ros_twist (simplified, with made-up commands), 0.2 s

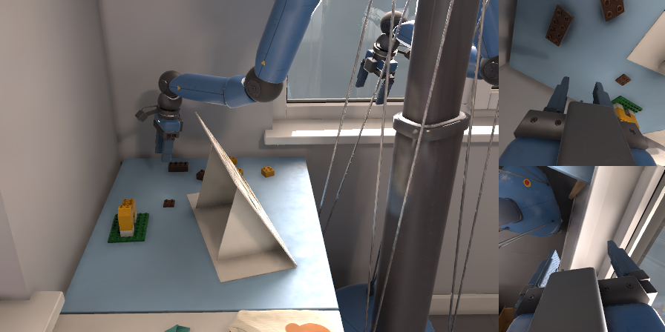R 261 -173 993, 24 5 -97, 97 -7 23, 94. L 495 433 845, 7 18 -98, -99 9 -5, 48. Base. Camera -887 974 1570, 75 -46 -47, -53 -85 -1

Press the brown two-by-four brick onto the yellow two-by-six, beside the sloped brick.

right_twist: {linear: {x: 0.000, y: 0.000, z: 0.000}, angular: {x: 0.00, y: 0.00, z: 0.00}}
right_gripper: {position: 0.094}
left_twist: {linear: {x: 0.157, y: -0.175, z: -0.081}, angular: {x: 0.44, y: 0.02, z: -1.00}}
left_gripper: {position: 0.048}
cmd_vel: {linear: {x: 0.000, y: 0.000}, angular: {z: 0.00}}
